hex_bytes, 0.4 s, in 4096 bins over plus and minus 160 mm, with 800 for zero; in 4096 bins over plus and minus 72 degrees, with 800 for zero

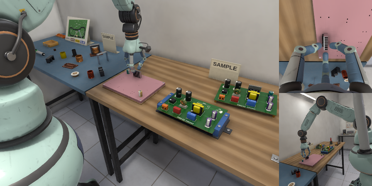R -49 404 834, 1 100 0, -94 1 -34, 26, tips 0 -20 146, 18 11 146, -18 11 146. Base. Camera 467, -4 55 83, 100 6 0

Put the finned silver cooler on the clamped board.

800801861800800800E4F8008257F37DB7E67EE8327E37F4800800800
